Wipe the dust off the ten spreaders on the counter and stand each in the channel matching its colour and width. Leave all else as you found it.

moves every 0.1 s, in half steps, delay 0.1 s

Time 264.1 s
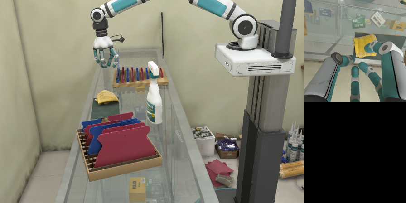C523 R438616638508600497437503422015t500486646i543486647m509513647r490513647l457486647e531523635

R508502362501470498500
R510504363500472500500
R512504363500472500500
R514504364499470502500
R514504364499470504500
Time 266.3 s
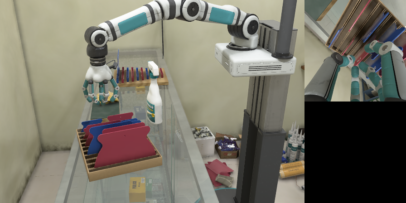C523 R447620539498600501505501400015t500486646i543486647m509513647r490513647l457486647e536539591

hold
hold
hold
B500504500
B500514500
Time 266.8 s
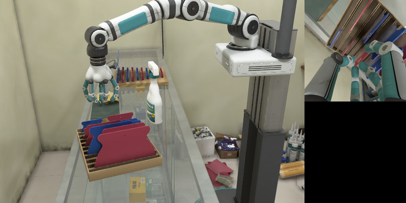C523 R448620539498600501505501400015t500486646i543486647m509513647r490513647l457486647e536539590

B500525500
B500531500
B500526500
B500514500
hold
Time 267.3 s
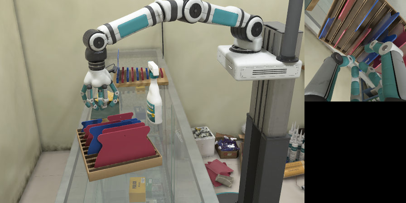C523 R449620525498600501505502400015t500486646i543486647m509513647r490513647l457486647e537539578

hold
hold
hold
hold
hold
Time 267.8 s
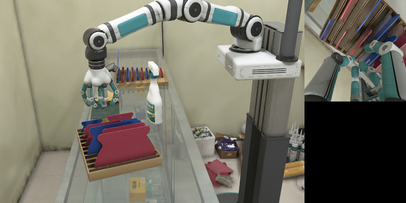C523 R448620527498600501505501400015t500486646i543486647m509513647r490513647l457486647e537539579

hold
hold
hold
hold
R518494483500496500500
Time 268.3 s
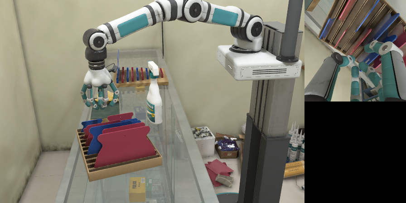C523 R448620527498600501505501400015t500486646i543486647m509513647r490513647l457486647e537539579

R535492463503490499500
R553488439503484499500
R563486426503480499500
R570484417504478499500
R573486416504476499500
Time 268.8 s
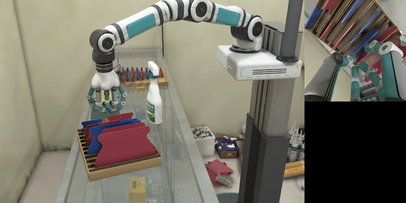C523 R461617511498600503519504402015t500486646i543486647m509513647r490513647l457486647e543538571

R571494420503476499500
R563502432503478499500
R542518459500486500500
R522530484500494500500
R506520500
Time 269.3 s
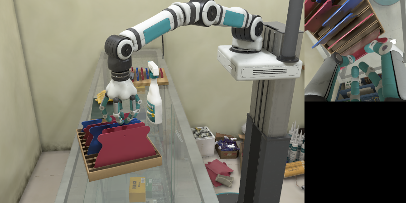C523 R474620495498600505534506406015t500486646i543486647m509513647r490513647l457486647e548541563

hold
hold
hold
R507484498
R506474494498500499500
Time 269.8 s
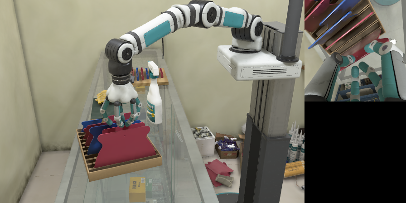C523 R474621495498600505534506406015t500486646i543486647m509513647r490513647l457486647e548541563

R507482492
R506498494
R506512495
R504516501
R505510506
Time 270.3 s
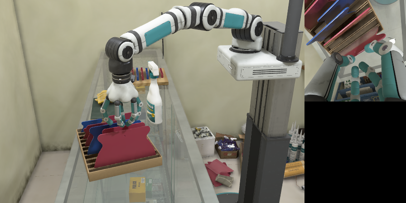C523 R475621492499600505535505406015t500486646i543486647m509513647r490513647l457486647e548544561

R505502506
hold
hold
R503514503497500501500
R503530505
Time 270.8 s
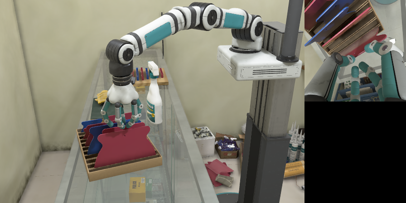C523 R475623493498600504535504406015t500486646i543486647m509513647r490513647l457486647e548543562

R502536507
R503534505
R503530505
R503526505
R503514505
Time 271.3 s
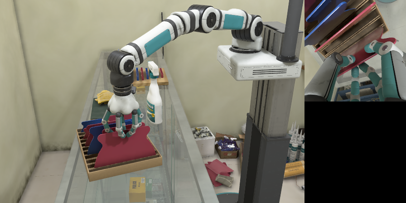C523 R475632493498600504534504406015t500486646i543486647m509513647r490513647l457486647e547546561

hold
hold
Rt500508499i491503500m496495499r504495499l508503500
Ri493502501m492489493r508490493l507502501
Ri493502501r508490493l507502501
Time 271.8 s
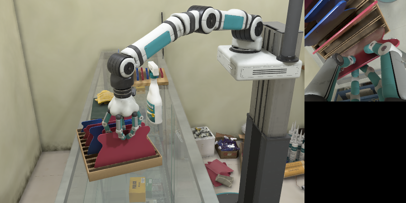C523 R475633493498600504534504406005t500491646i537488647m507509646r493509646l462488647e547547561

Rt500504499i492503499m492490492r508490492l508502500
Rt500506498i491503499m492491492r508491492l509503499
Rt500509496m492491492r508491492l508502499
Rt500511495i493503499m492491492l506502499
Rt500512494i492504499r509491492l507503499
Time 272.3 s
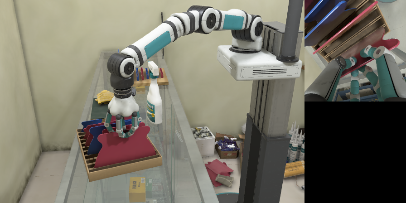C523 R475633493498600504534504406001t500492647i528490647m506506644r494506643l472490647e547547561

Rt500513493i492505498m491491492l507504499
Rt500513491l505505499
Rt500512490i498504498l502504499
Rt500511490i502503498l498503499
R503492503
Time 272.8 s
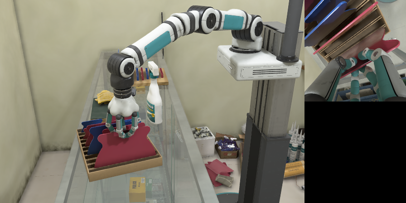C523 R475633493498600504535504406001t500493645i523492646m506507644r494507644l476492646e547547561

R503472503
R504448501
R501430503
R500422506498502499500
R489408522493510502500
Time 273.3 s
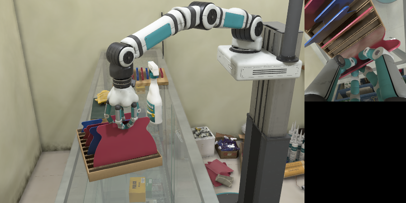C523 R475620493498600503534504406001t500492645i524491645m506507644r494507644l476492646e548541562

R477398539486518504500
R471392560483524507500
R470396576484528512500
R469406591484530516500
R472422602488534519500
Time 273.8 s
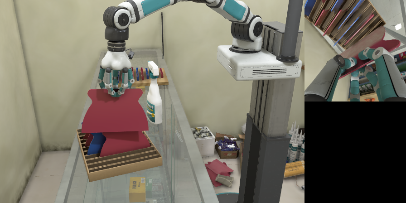C523 R466594509489599491513492401001t500492645i524491645m506506644r494507644l476492646e553514577

R471442612493536523500
R471460619494536525500
R469482624493534527500
R467498626493534529500
R467516626489532528500
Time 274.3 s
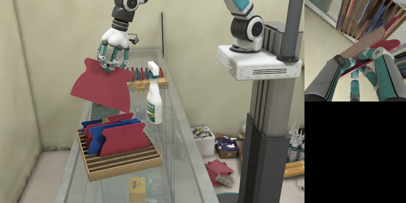C523 R457586540463592491483484403001t500492645i524491645m506506644r494507644l476492646e564495595

R467526624485530527500
R470538623481528528500
R472544621477526526500
R477550621471526524500
R481552620469526524500
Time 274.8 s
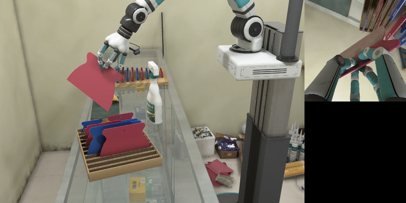C523 R448596572440579487466460415001t500492645i524491645m506506644r494507644l476492646e566490608

R487556620467526523500
R491554621466526523500
R496552625464524522500
R502550626464522520500
R513552624467520517500
